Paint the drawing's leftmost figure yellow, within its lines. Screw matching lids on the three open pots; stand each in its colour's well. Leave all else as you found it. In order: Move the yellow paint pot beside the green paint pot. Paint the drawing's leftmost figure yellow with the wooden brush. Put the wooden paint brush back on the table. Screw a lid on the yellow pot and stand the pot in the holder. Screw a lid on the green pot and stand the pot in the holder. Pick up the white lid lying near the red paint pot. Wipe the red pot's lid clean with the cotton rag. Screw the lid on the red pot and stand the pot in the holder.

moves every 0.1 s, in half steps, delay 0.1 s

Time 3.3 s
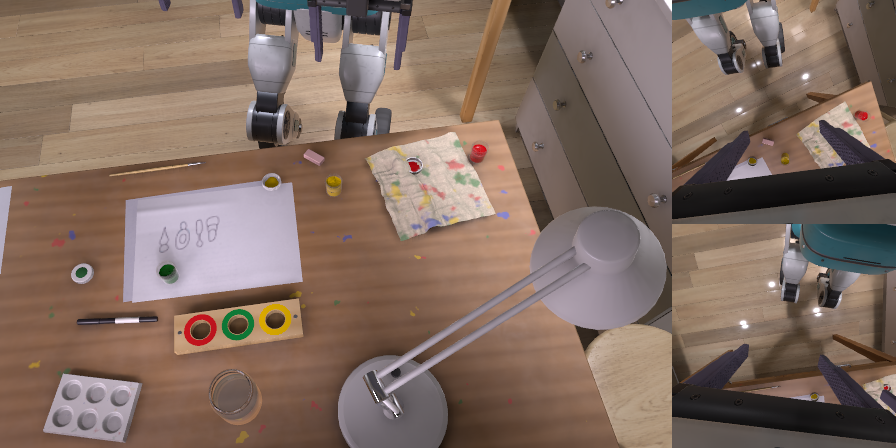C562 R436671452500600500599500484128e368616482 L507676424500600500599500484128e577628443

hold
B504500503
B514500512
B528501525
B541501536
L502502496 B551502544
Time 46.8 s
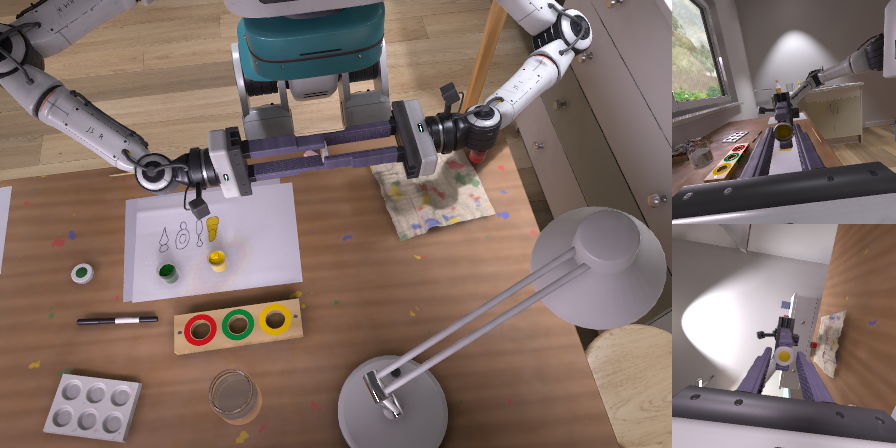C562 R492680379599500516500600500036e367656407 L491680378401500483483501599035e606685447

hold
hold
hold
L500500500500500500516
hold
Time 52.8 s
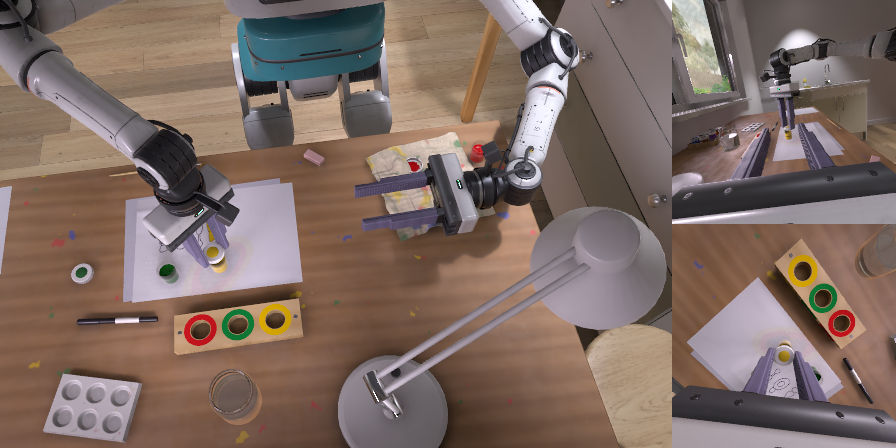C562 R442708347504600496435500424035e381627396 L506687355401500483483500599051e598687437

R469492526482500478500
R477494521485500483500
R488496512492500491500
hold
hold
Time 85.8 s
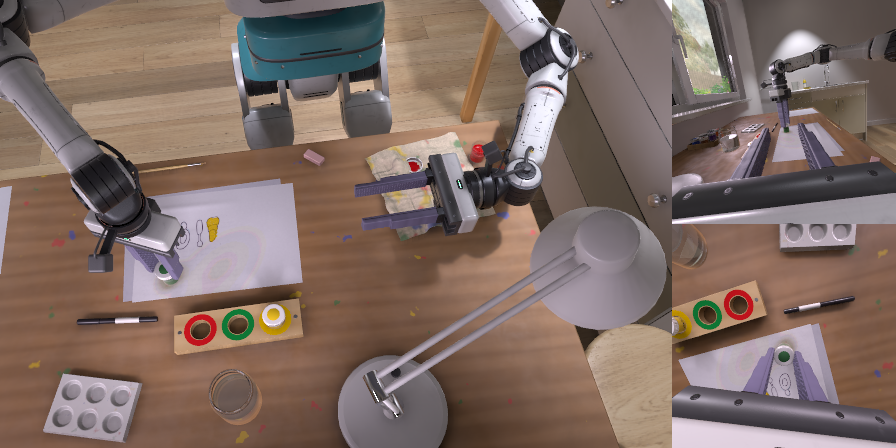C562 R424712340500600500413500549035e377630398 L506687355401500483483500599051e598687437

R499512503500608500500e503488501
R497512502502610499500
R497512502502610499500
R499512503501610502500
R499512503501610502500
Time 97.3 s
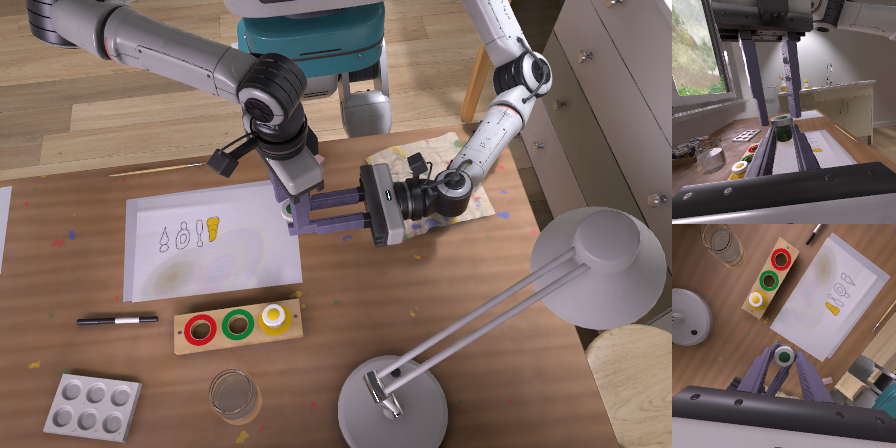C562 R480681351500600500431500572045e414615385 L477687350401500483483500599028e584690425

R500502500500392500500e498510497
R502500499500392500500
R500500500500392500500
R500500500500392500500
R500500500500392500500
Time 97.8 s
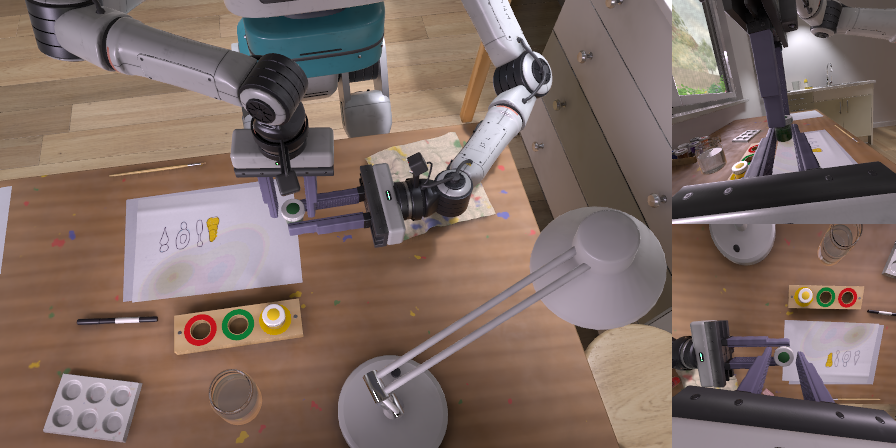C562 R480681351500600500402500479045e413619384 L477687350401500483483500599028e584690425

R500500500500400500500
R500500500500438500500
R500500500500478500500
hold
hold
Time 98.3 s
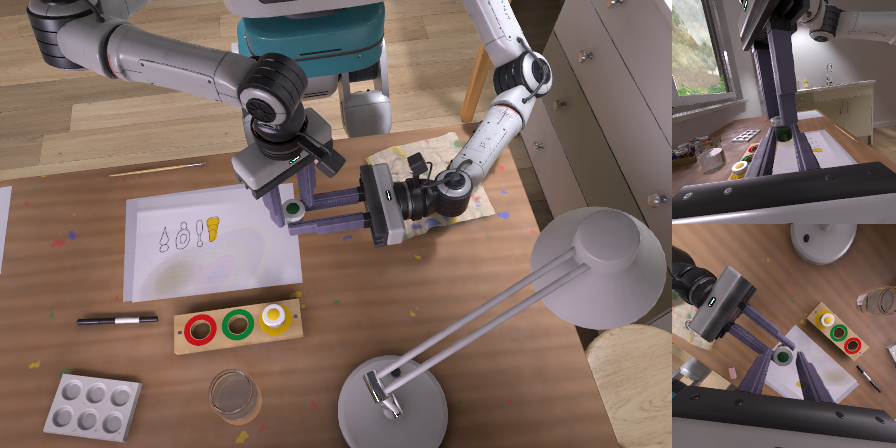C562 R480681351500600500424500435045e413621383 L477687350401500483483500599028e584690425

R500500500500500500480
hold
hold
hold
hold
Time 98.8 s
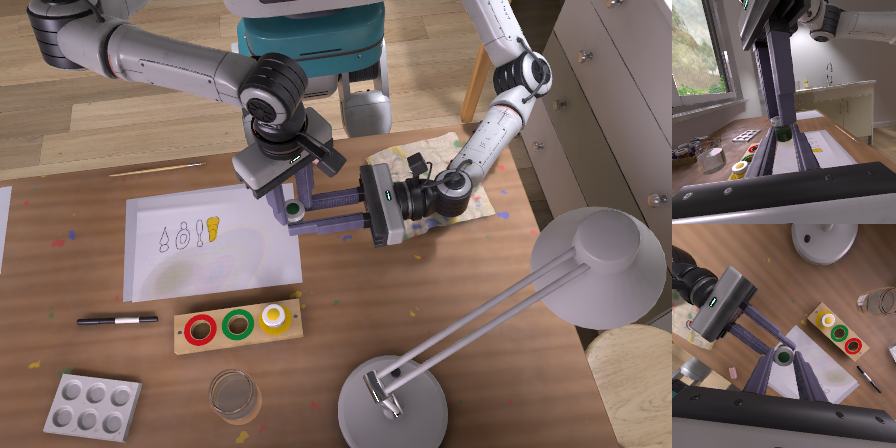C562 R480681351500600500424500435035e413621383 L477687350401500483483500599028e584690425

hold
hold
hold
R500500500500546500500
R500500500500592500500
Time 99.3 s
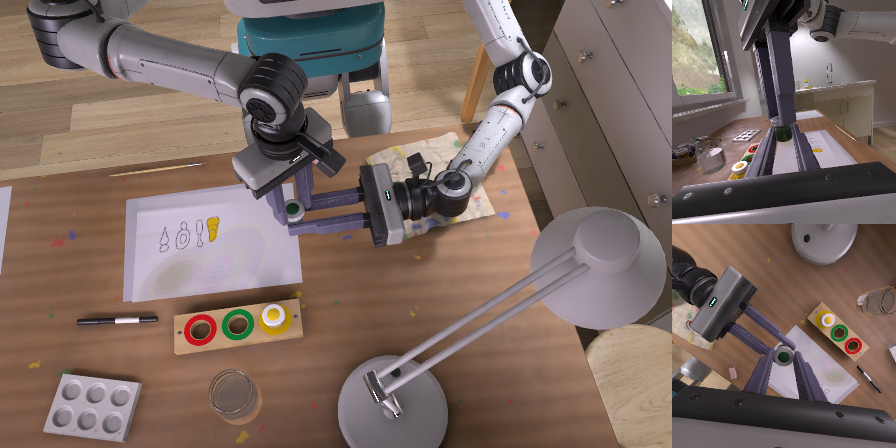C562 R480681351500600501416500446035e413621383 L477687350401500484484499599028e584690425

R499500498500608500500e500480507
R499500498500610500500
R498500497498616501500
R502500499498606501500
R502500499500568500500
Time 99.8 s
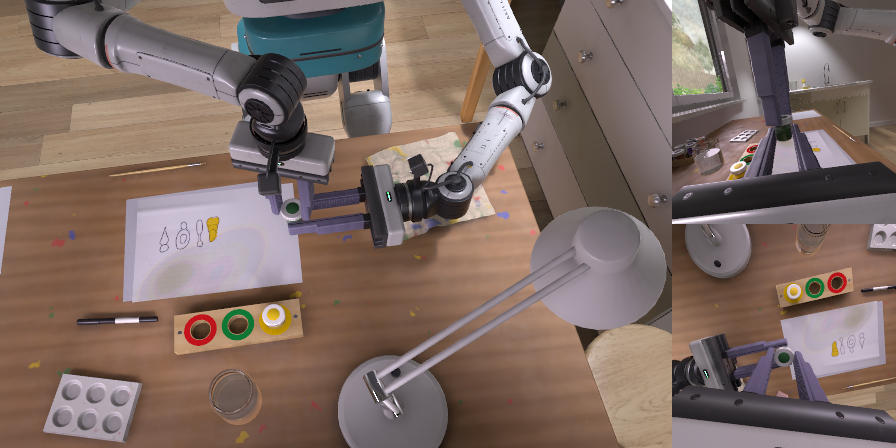C562 R480681351499600500408499539035e414616385 L477687351401500486486500599029e583689424

hold
hold
hold
L501500497500494500523
hold
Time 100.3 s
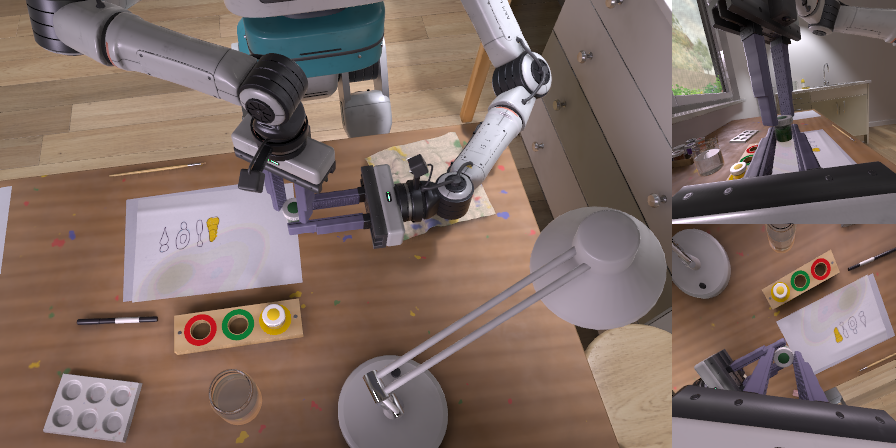C562 R480681351500600501412499548035e414616385 L477687351401500486486500599029e584689424

hold
hold
hold
hold
hold
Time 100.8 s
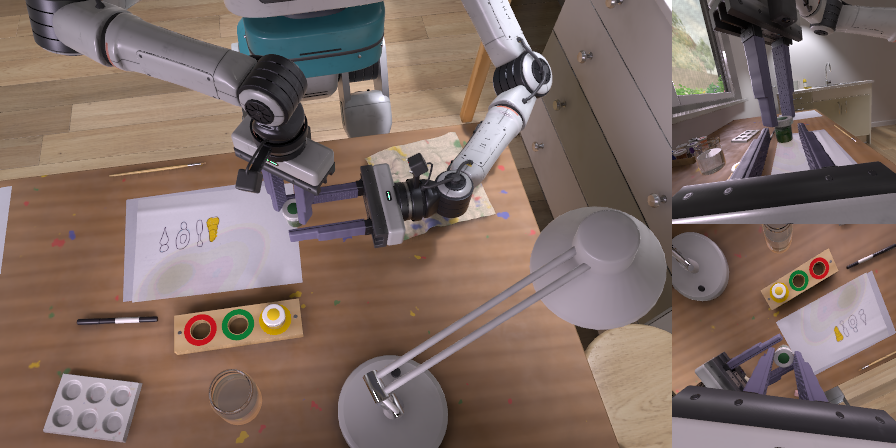C562 R480681350500600501414500550035e414616385 L477687350401500484484500599052e584689425

R500500500500500500500
hold
hold
L523500503501500490500
R496502498 L545500506502500480500
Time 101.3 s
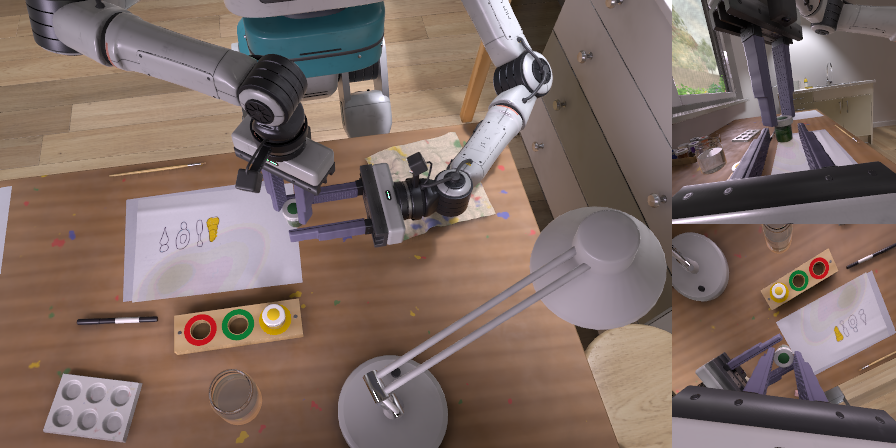C562 R480681350500600501414500551035e414616385 L479687351401503483483500599052e586688425

R486514480500504500500 L559500509504500472500
R470530457500510500500 L560506511507500468500
R457544440500512500500 L555508509506500466500
R451550429498512501500 L547508509506502466500
R448552424498512501500 L544510507506502464500
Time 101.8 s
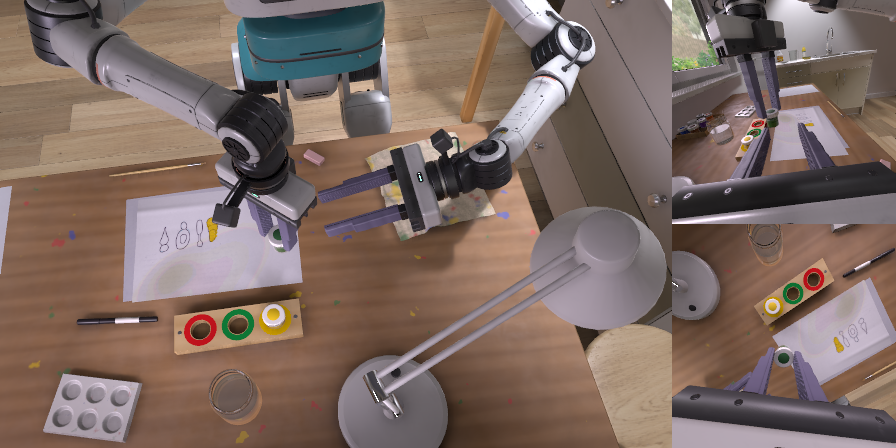C562 R472690338500600501418499557035e412622383 L494688353407532484483500599052e599671426

R450550425497512499500 L539512507506500464500
R455544436498510501500 L536512506506500466500
R467534452498510501500 L536512506506502466500
R485518474 L533510504506500471500
R495504491 L523508503504500479500
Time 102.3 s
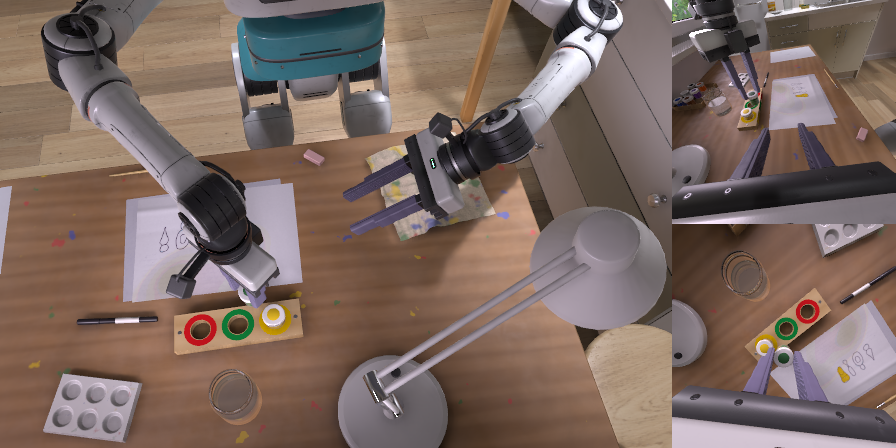C562 R462700323500600500424500565035e414629381 L504692355421560487483500599052e602657424

L511504503502500487500
L503502501
hold
hold
R487504487
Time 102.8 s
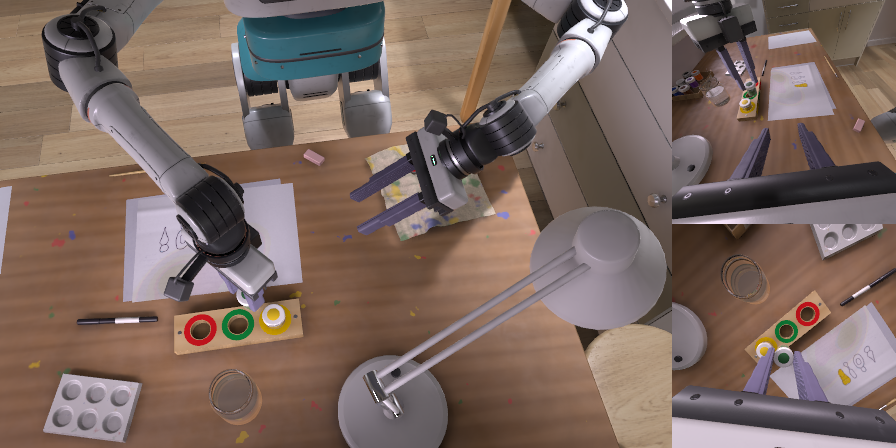C562 R461700323500600500424500565035e413629381 L506692355425565487483500599052e602655423

R475508473
R472518468
R474524471
R484524481
R496522493
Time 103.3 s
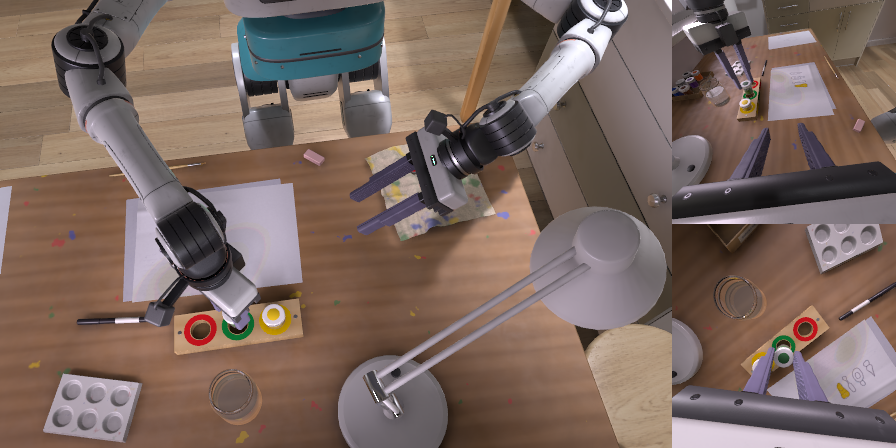C562 R455705316500600500424500565035e415633380 L506692355425564487483500599052e602655423

R500518500
R500512500
R500510500
R500508500
hold
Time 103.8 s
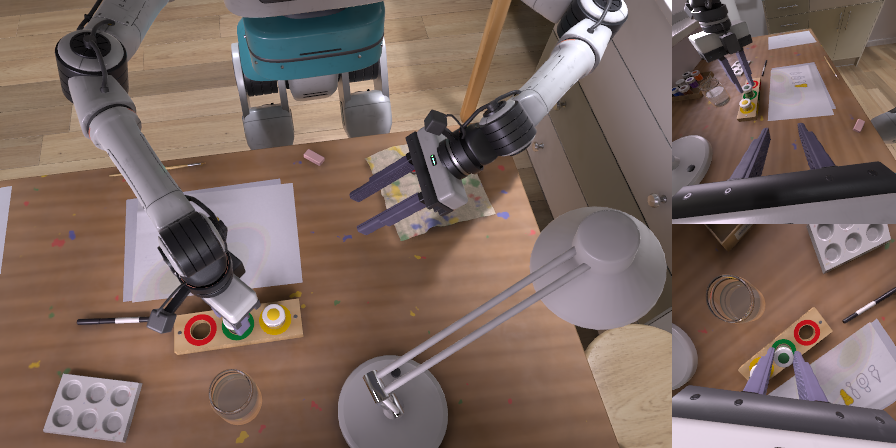C562 R455708316500600500424500564035e415635380 L506692355425564487483500599052e602655423

R500502500
hold
hold
R500506500
R500512500
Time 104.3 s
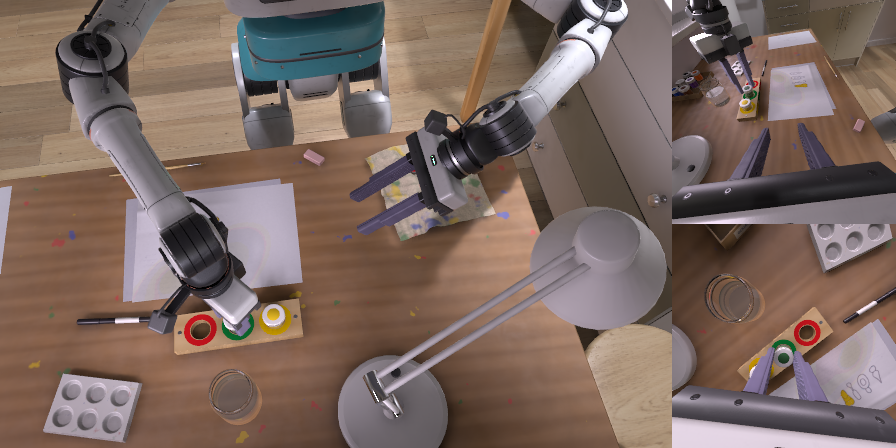C562 R455709316500600500424500565035e415635380 L506692355425564487483500599052e602655423

R500512500
R500506500
R500502500
R500502500
hold
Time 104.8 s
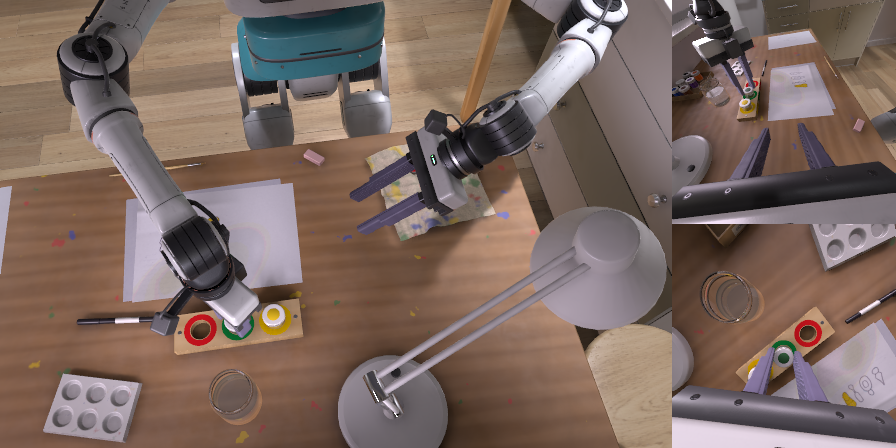C562 R455711316500600500424500565035e415636380 L506692355425564487483500599052e602655423

hold
R500502500500500500516
hold
hold
hold
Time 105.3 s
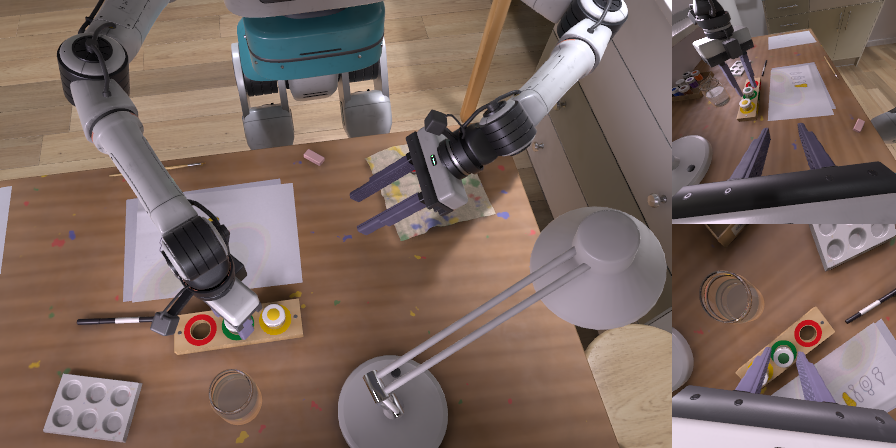C562 R455711316500600500424500565051e415636380 L506692355425564487483500599052e602655423

hold
hold
R500484500500500500481 L498508513504498488493
R500468500 L495516526511496475500e491456485
R500464500 L494518534512492470500e486448480
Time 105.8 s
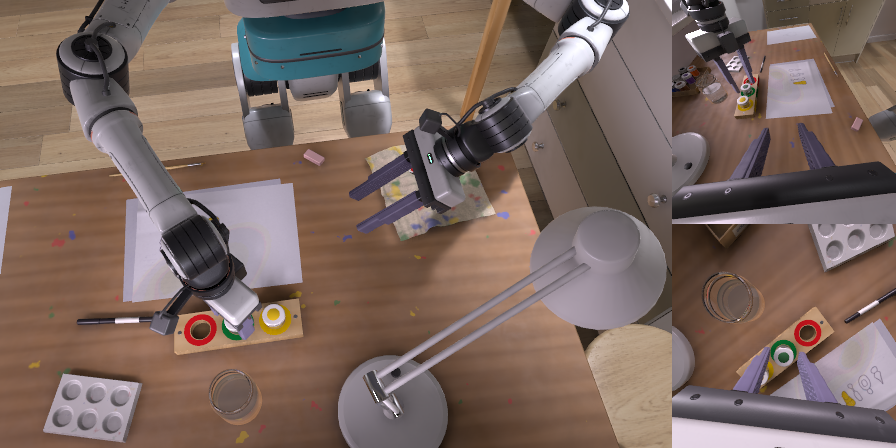C562 R455708316500600500424500565051e415635380 L505694358431571489481498598052e601651422

R500470500502494499500 L495520535513492467500
R500482500502456499500 L494526541513492467500
R500494500500414500500 L493528544511492468500
R500502500500394500500e498500501 L493528546509490469500
R500500500500392500500 L494528548509490469500
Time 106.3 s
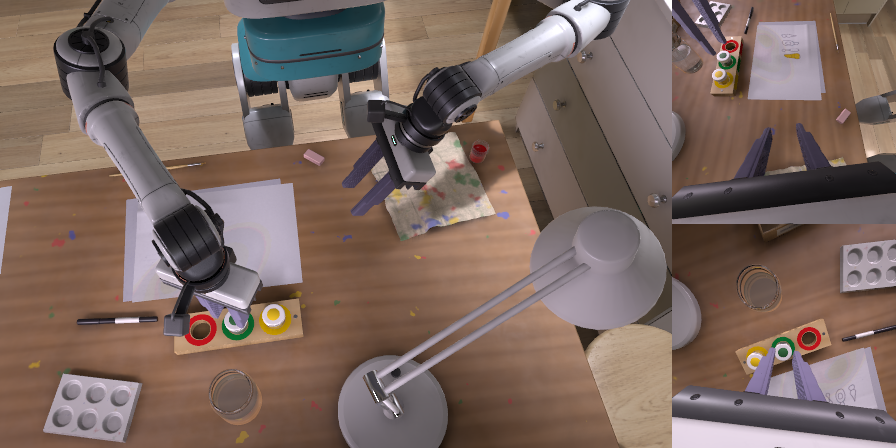C562 R455704316500600500401500516032e416634380 L503701369456590492471494596045e595640416

R500500500500392500500 L494530548509490469500
R500502500500392500500 L493528546509490469500
R500500500500392500500 L494524541509490469500
R500500504499398498500 L494520534509490469500
R512502523497430490500 L494518529508490467500
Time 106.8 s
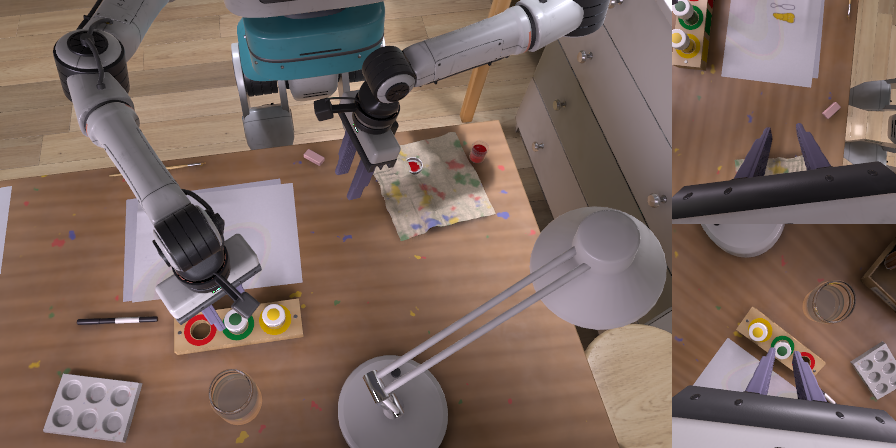C562 R455704317500600500434500425032e414635380 L502708381485599498461497592045e581632408

R524506548496466481500 L497514525506484471500
R533506571496482477500 L498508515506450483500
R541504585495484475500e415500530 L500502504503412493500
R544506590495484475500 L500500500500394500500
R543508591495484475500 L498500501500392500500
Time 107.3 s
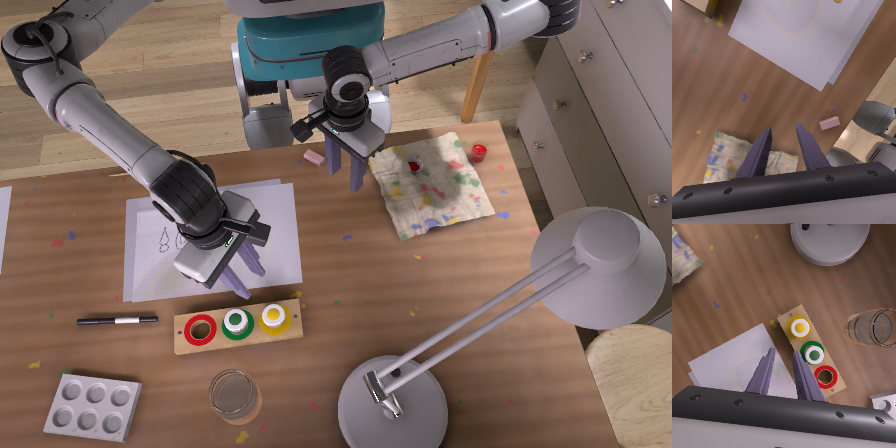C562 R464705336520598496454506411032e393635387 L501710384500600500416500555045e572628405

R542508589495484475500 L500500500500392500500
R544508590495484475500 L500500500500392500500e496480505
R544508590495484475500 L500500500500392500500
R544506590493486476500 L500500500500392500500
R543508588491486477500e463514527 L500500500500392500500
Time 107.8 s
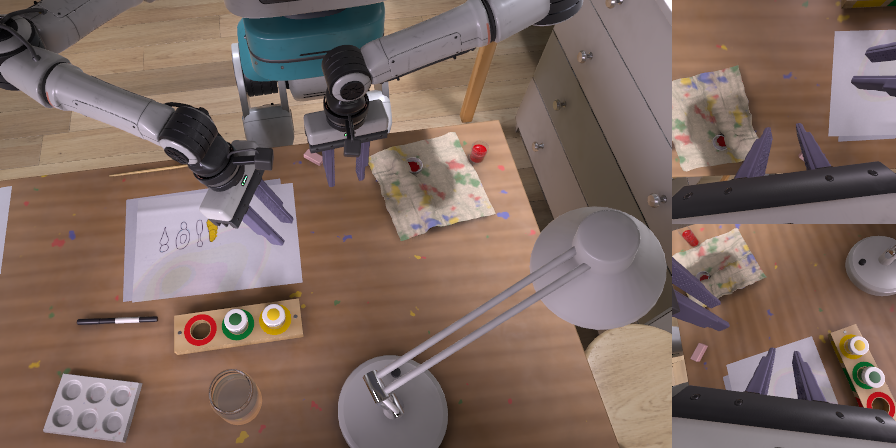C562 R476707360542590494469508405032e379641395 L501710384500600500410500457045e571623406

R542508589491484477500e470512525 L500500500500392500500
R543508591491484477500 L500500500500392500500
R542508587489486478500 L500500500500400500500
R536506572488486477500 L500498500500438500500
R526504555489488478500 L500500500500478500500
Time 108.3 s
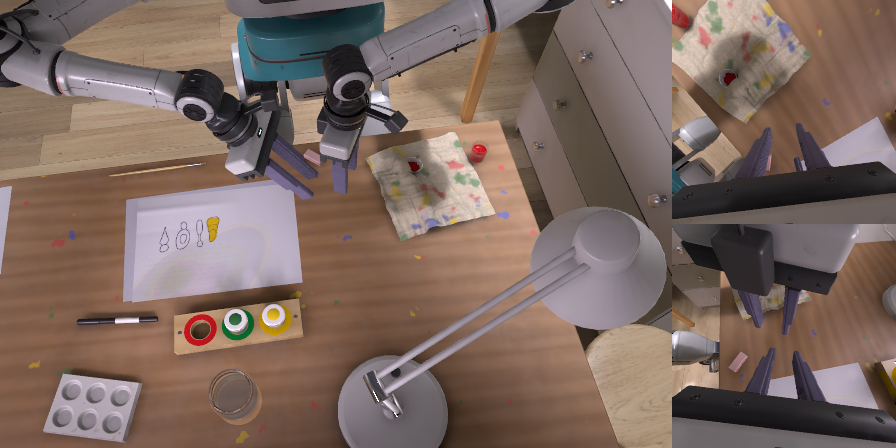C562 R487709383561578492484502401032e372646401 L501710384500600500475500403045e569619407

R513502530494492485500
hold
hold
hold
R500500500
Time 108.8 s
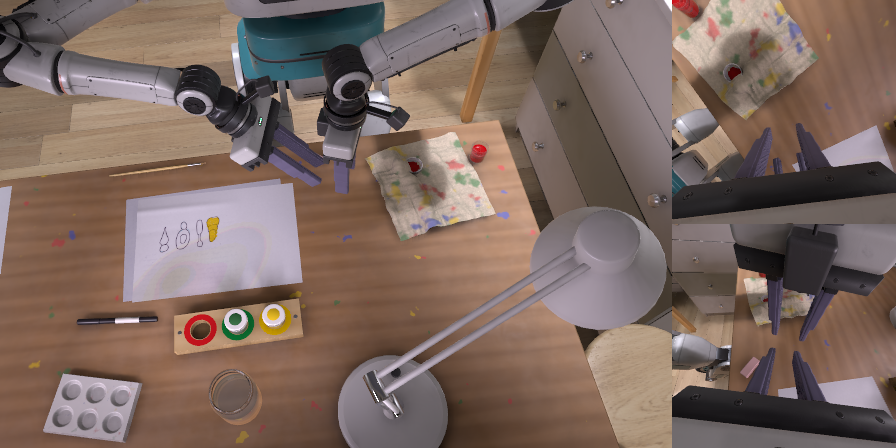C562 R489709387567574492487500401032e370648403 L501710384500600500477500403045e569619407

B499500501
B499500509
B500500524
B500500540
B500500554
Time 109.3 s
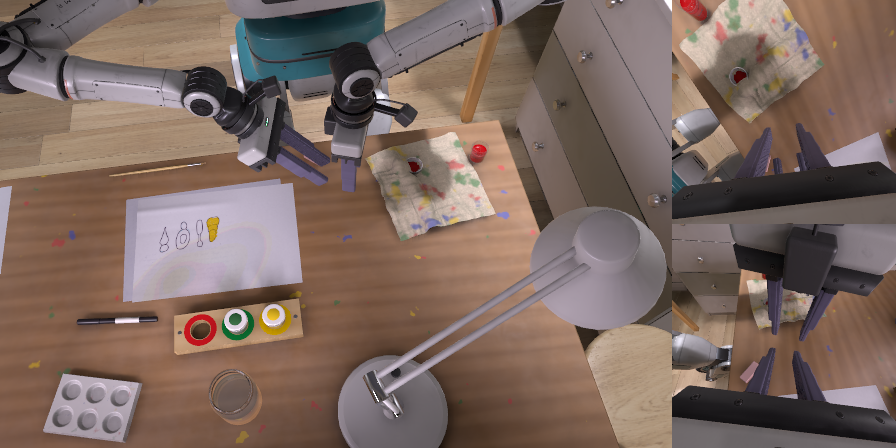C562 R495709388567574496494500400032e375648396 L507710386500600500483500401045e574619413

R503500501 L503500501 B500500563
B500500566
B500500565
B500500559
B500500549
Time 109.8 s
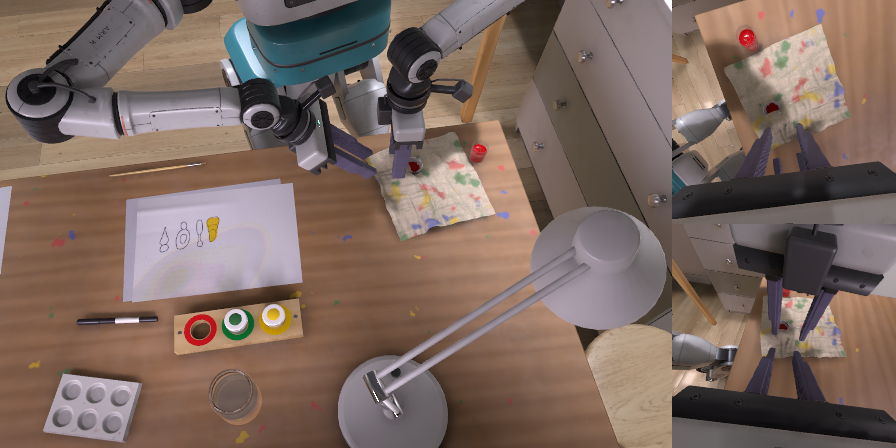C562 R517709393566574513518500402032e399648372 L529710394500600499508500400045e587619436

B500500534
B500500518
R497500499 L497500499
hold
hold
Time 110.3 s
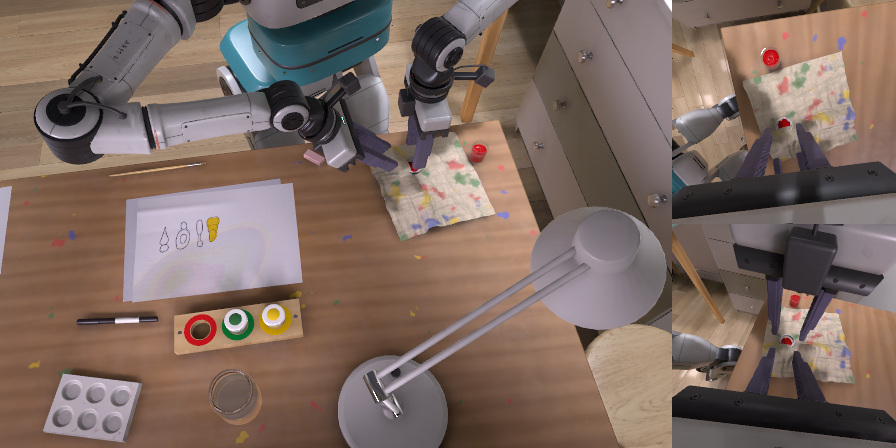C562 R522709396565574517525500403032e406648366 L534710397500600500514500401045e590619443

hold
R503504501 L500504500
R510520501 L500524500
R519538500 L501546502
R514538501 L501542502
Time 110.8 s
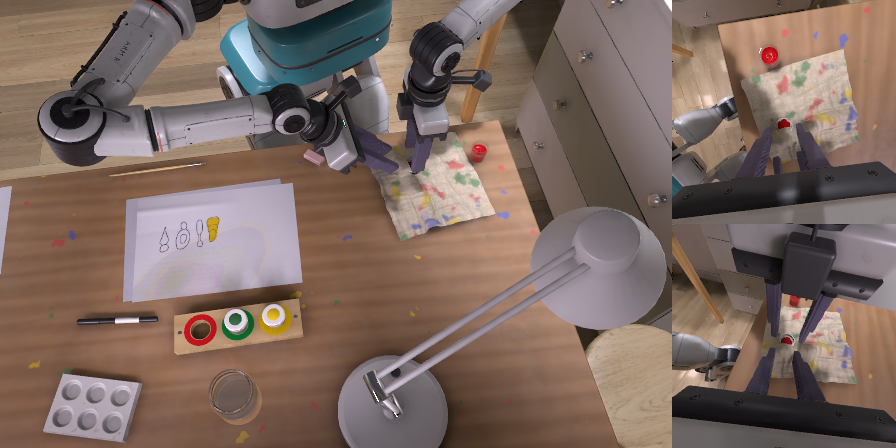C562 R524714396565574517525500403032e409650365 L534715397500600500514500401045e589622442

R504526500 L500528500
R499516498 L500516500
R499510498 L500512500
R500506500
L500502500
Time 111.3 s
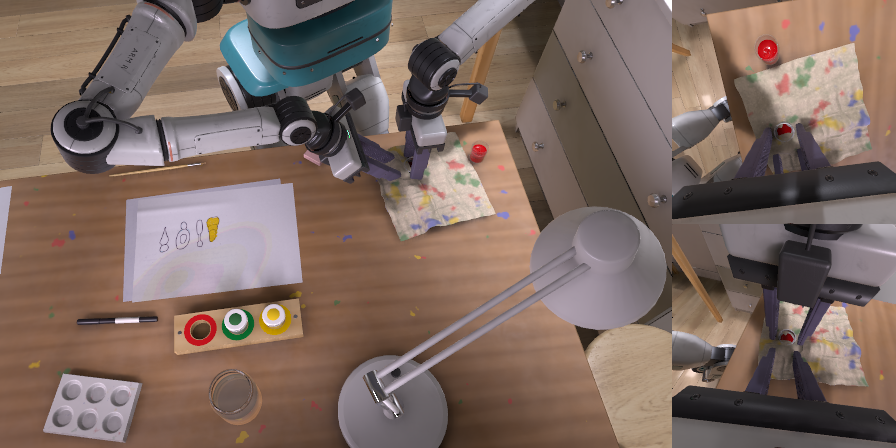C562 R525718396565574517525500403032e410653365 L535720397500600500514500401045e589624441

hold
hold
hold
hold
R501500497
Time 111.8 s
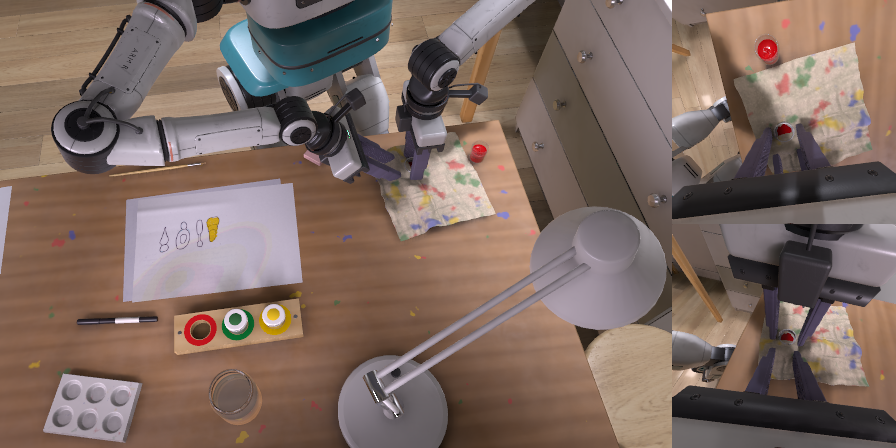C562 R525718396565574517525500403032e410653365 L535720397500600500514500401045e589624441

hold
hold
hold
R500498500500500500490 L500500500500500500490
R500498500500500500490 L500500500500500500481
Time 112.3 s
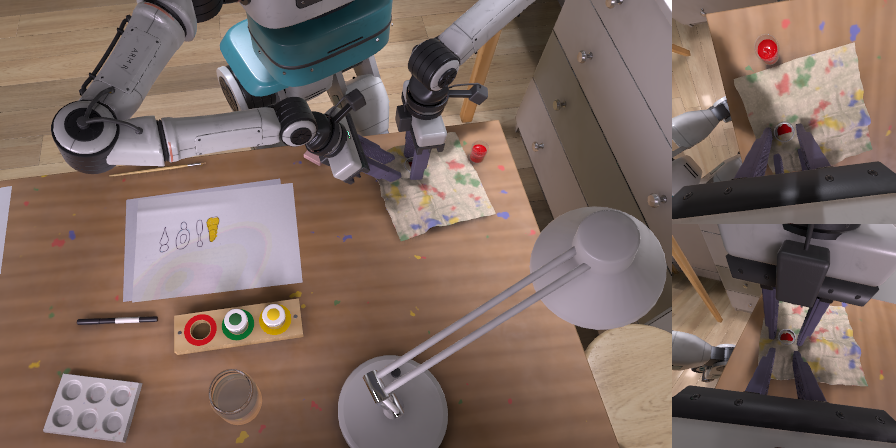C562 R525718395565574517525500403032e410653365 L535720397500600500514500401045e589624441

R500500500500500500490
hold
R500500500500500500490
R500500500500500500478
hold
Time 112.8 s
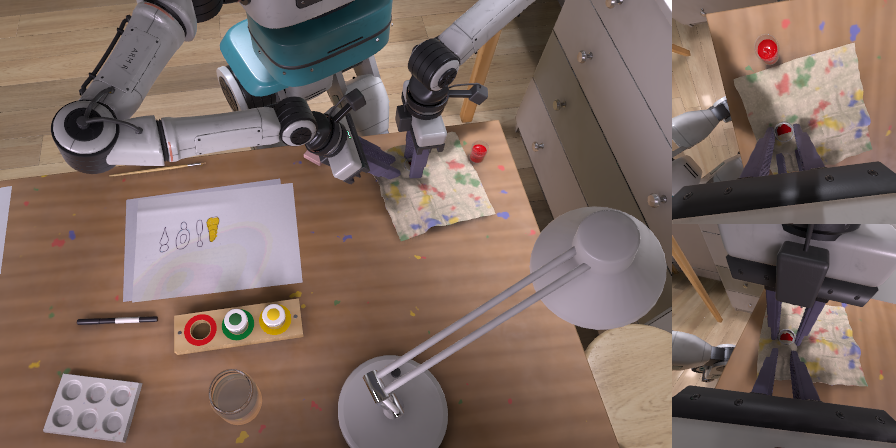C562 R525718395565574517525500403022e410653365 L535720397500600500514500401036e589624441

hold
hold
hold
hold
hold
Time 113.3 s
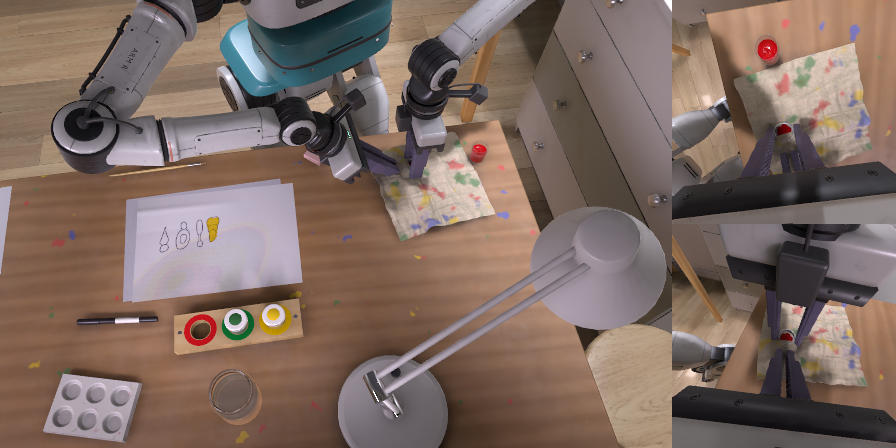C562 R525718395565574517525500403000e410653365 L535720397500600500514500401036e589624441

hold
hold
hold
hold
hold
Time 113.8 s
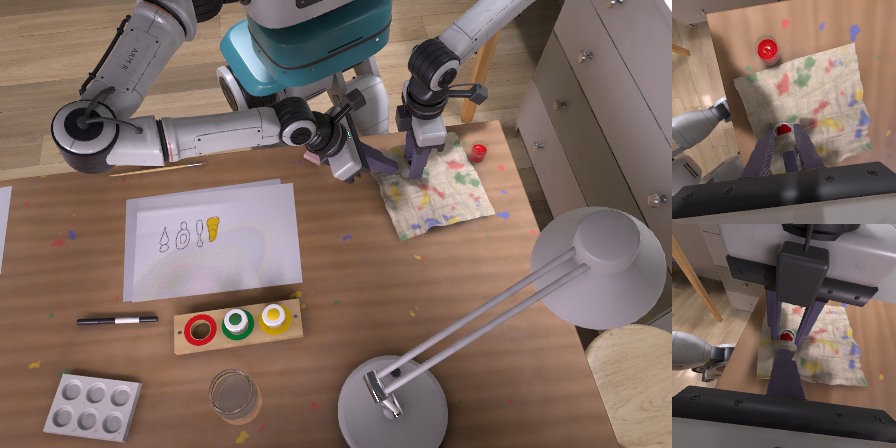C562 R525718395565574517525500403000e410653365 L535720397500600500514500401036e589624441

hold
L502500499
hold
hold
hold
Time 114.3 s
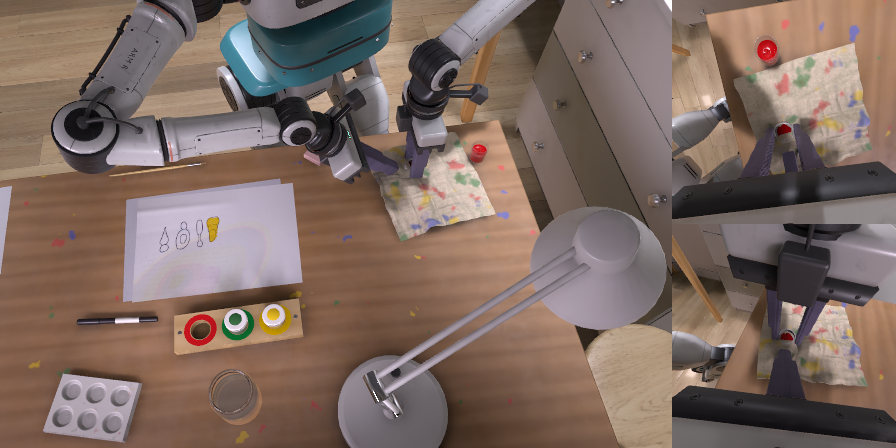C562 R525718395565574517525500403000e410653365 L535720397500600500514500401036e589624441

R500492500500500500540 L500496500
R500484500 L500492500
R500480500 L500490500
R500482500 L500490500
R500484500 L500490500
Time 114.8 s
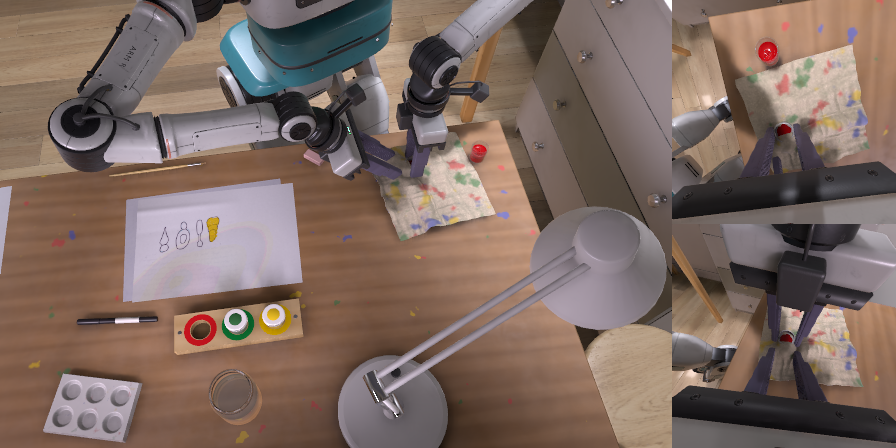C562 R525714395565574517525500403040e409651365 L535718397500600500514500401036e589623441

R500488500 L500492500
R500494500
R501498502
hold
hold
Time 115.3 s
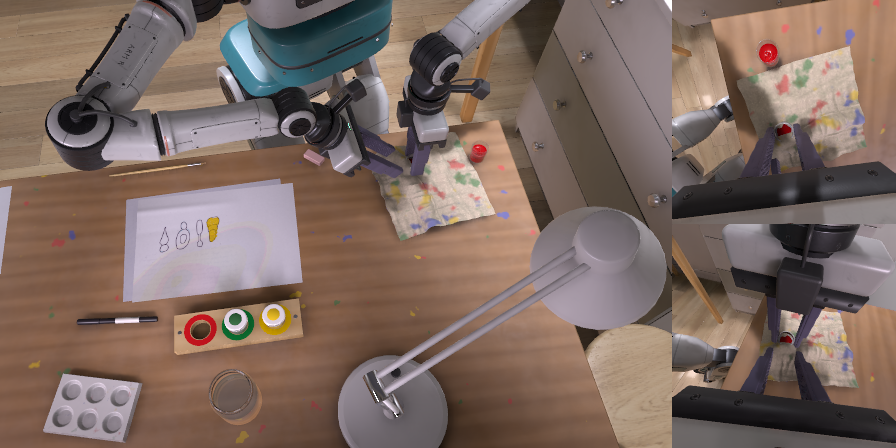C562 R525713395565574517525500403040e409650365 L535717397500600500514500401036e590623441

R503514501 L500506500
R504526500 L500512500
R503524501e508506498 L499512498
R500518500 L499510498
R499512498 L500506500
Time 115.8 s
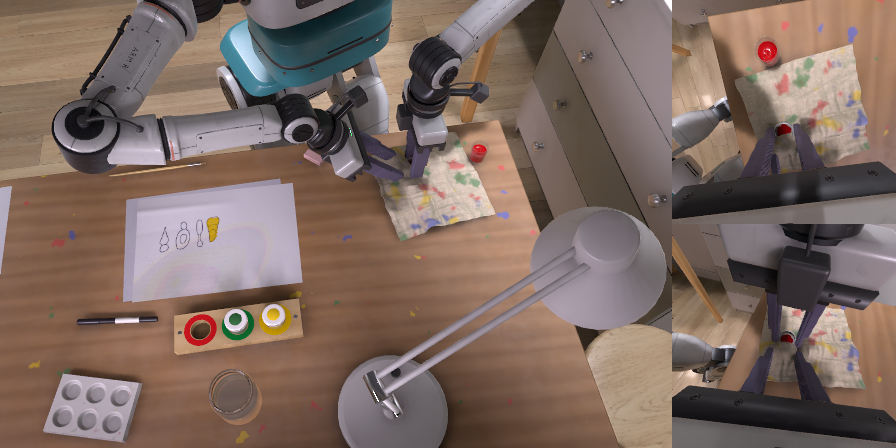C562 R525717396565574517525500403040e410652365 L535719397500600500514500401036e589624441

R500510500 L500504500
hold
hold
hold
R500502500500500500490
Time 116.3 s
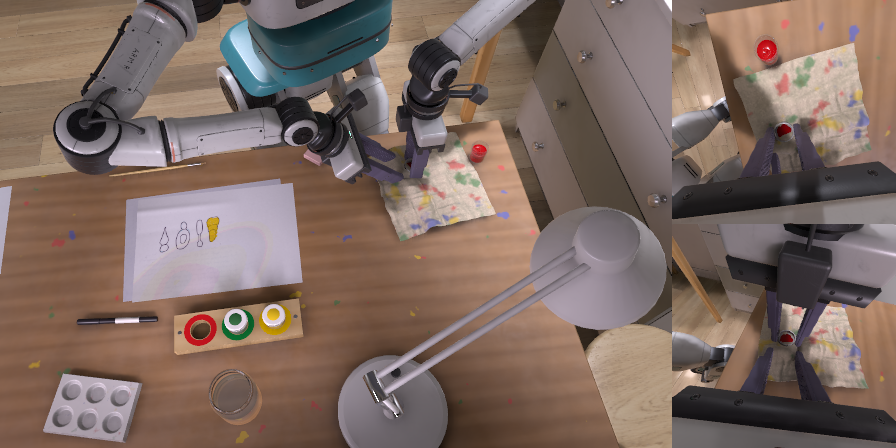C562 R525718395565574517525500403040e411653365 L535720397500600500514500401036e589624441

R500502500500500500490
R500504500501500502490
R500504500501500502490
R500502500500500500490
R500502500500500500490
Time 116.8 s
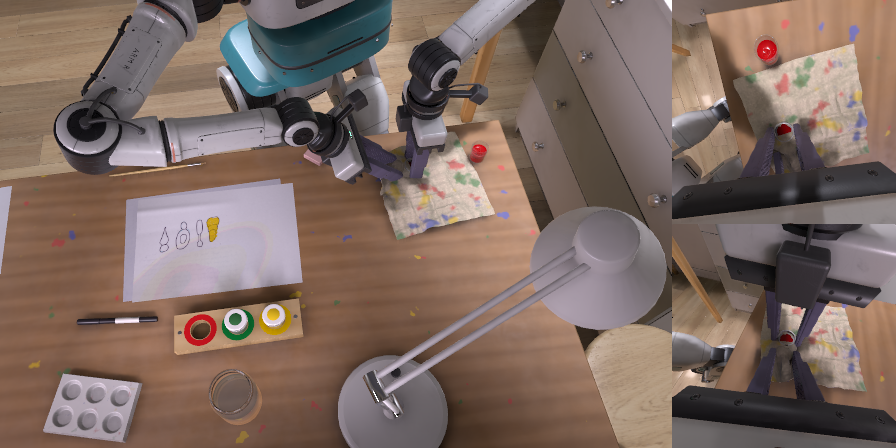C562 R525718395565574517525500403030e410653365 L535720397500600500514500401036e589624441

hold
R498504501500500500490
R498504501500500500490
R498504501501500502493
R500504500499500503495
